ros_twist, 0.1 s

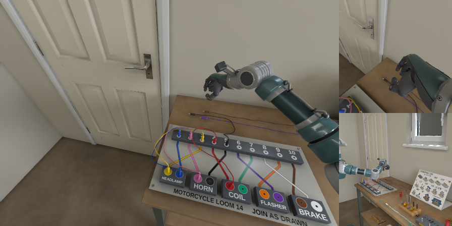R 665 -8 1012, -2 42 -91, 95 28 11, 11, tips 18 29 106, 17 66 108, 6 43 74, -10 40 66, -22 39 59. Base. Camera 134 17 1390, 70 18 -69, 24 -97 0

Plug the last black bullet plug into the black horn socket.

twist: {linear: {x: 0.033, y: 0.023, z: -0.031}, angular: {x: 0.32, y: 0.35, z: -0.54}}
gripper: {position: 0.011}
thumb: {thumb_x: 0.000, thumb_y: 0.000, thumb_z: 0.000}
index: {index_x: 0.000, index_y: 0.000, index_z: 0.000}
middle: {middle_x: 0.000, middle_y: 0.000, middle_z: 0.000}
ring: {ring_x: 0.000, ring_y: 0.000, ring_z: 0.000}
little: {little_x: 0.000, little_y: 0.000, little_z: 0.000}
cmd_vel: {linear: {x: 0.000, y: 0.000}, angular: {z: 0.00}}
